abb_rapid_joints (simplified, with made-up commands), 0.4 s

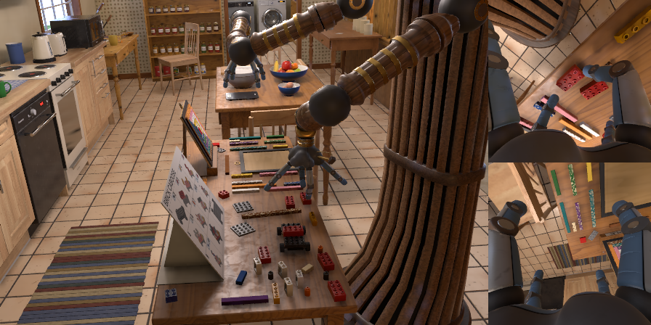R joints 29 66 79 96 -66 -102 -130, 259 -852 1074, 0 0 -100, 98 18 0, 195, tips 0 -110 179, 109 0 179, 0 109 179, -109 0 179. L joints 0 64 -119 104 56 -72 7, 331 -158 808, 0 0 -100, 33 94 0, 77, tips 0 48 179, 146 0 158, 0 -48 179, -145 0 158. Torso joints 483. Base. Camera 1150 1199 1598, -36 -85 -39, -91 41 -4
T_ROB_R: MoveAbsJ [28.8,66.1,78.9,95.7,-66.5,-102.3,-129.6], v10, fine, tool0;
T_ROB_R: g_MoveTo 195.4;
T_ROB_R: Set_thumb [0.0,-109.6,178.9];
T_ROB_R: Set_index [109.4,0.0,179.0];
T_ROB_R: Set_middle [0.0,109.5,179.0];
T_ROB_R: Set_ring [-109.4,0.0,179.0];
T_ROB_L: MoveAbsJ [-0.4,63.8,-119.0,104.0,55.8,-71.6,7.5], v10, fine, tool0;
T_ROB_L: g_MoveTo 76.5;
T_ROB_L: Set_thumb [0.0,48.3,178.7];
T_ROB_L: Set_index [145.9,0.0,157.7];
T_ROB_L: Set_middle [0.1,-47.8,178.7];
T_ROB_L: Set_ring [-145.4,0.0,157.9];
Set_torso [483.1];
Set_base [0.0,0.0,0.0];

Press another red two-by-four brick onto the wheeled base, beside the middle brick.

T_ROB_R: Set_middle [0.0,109.4,179.0];
T_ROB_L: MoveAbsJ [-0.6,62.0,-120.2,101.4,54.0,-69.9,6.8], v80, fine, tool0;
T_ROB_L: g_MoveTo 76.8;
T_ROB_L: Set_index [145.9,0.0,157.8];
T_ROB_L: Set_middle [0.1,-47.6,178.7];
T_ROB_L: Set_ring [-145.3,0.0,158.0];
Set_base [-0.1,-0.1,0.0];
